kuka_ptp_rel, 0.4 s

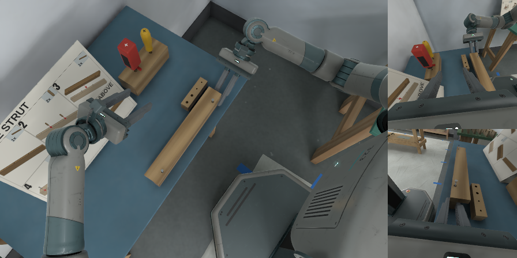R joints 11 30 -12 103 -97 89 -69, 489 -161 20, -4 79 -61, 100 5 0, 18. L joints 61 39 -65 96 -77 57 -45, 636 42 190, 4 -79 -61, -100 -5 1, 66. Torso joints 736. Base. Camera 295 220 1002, 19 -24 -95, -80 -60 0

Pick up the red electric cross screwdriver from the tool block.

R: PTP_REL {A1 -0.03, A2 0.01, A3 0.02, A4 0.06, A5 0.00, A6 -0.01, A7 0.01}
R: GRIP(0.0)
L: PTP_REL {A1 6.59, A2 -10.97, A3 0.12, A4 -16.43, A5 1.14, A6 4.69, A7 -2.62}
